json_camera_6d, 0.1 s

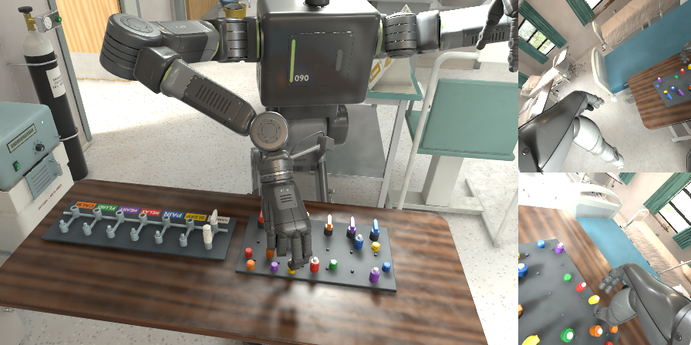R 61 146 748, 0 82 57, 27 55 -79, 29, tips 15 25 124, 24 69 125, 6 69 125, -10 40 66, -22 39 60. L 441 -219 752, 0 82 57, -9 -57 81, 96, tips 15 12 123, 21 -106 124, 4 -106 125, -13 -107 122, -28 -104 102. Base. Camera 1476, 0 -82 -57
{"right": {"position": [0.061, 0.146, 0.748], "rotation": [0.963, -0.152, 0.223, 0.270, 0.550, -0.790], "gripper": 0.029, "thumb": [0.015, 0.025, 0.124], "index": [0.024, 0.069, 0.125], "middle": [0.006, 0.069, 0.125], "ring": [-0.010, 0.040, 0.066], "little": [-0.022, 0.039, 0.060]}, "left": {"position": [0.441, -0.219, 0.752], "rotation": [-0.996, 0.051, -0.078, -0.093, -0.572, 0.815], "gripper": 0.096, "thumb": [0.015, 0.012, 0.123], "index": [0.021, -0.106, 0.124], "middle": [0.004, -0.106, 0.125], "ring": [-0.013, -0.107, 0.122], "little": [-0.028, -0.104, 0.102]}, "base": [0.000, 0.000, 0.000]}

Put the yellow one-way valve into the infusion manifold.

{"right": {"position": [0.061, 0.161, 0.758], "rotation": [0.963, -0.152, 0.223, 0.270, 0.551, -0.790], "gripper": 0.022, "thumb": [0.015, 0.028, 0.124], "index": [0.024, 0.065, 0.125], "middle": [0.006, 0.064, 0.125], "ring": [-0.010, 0.041, 0.066], "little": [-0.021, 0.039, 0.060]}, "left": {"position": [0.441, -0.219, 0.752], "rotation": [-0.996, 0.051, -0.077, -0.093, -0.572, 0.815], "gripper": 0.096, "thumb": [0.015, 0.012, 0.123], "index": [0.021, -0.106, 0.124], "middle": [0.004, -0.106, 0.125], "ring": [-0.013, -0.107, 0.122], "little": [-0.028, -0.104, 0.102]}, "base": [0.000, 0.000, 0.000]}
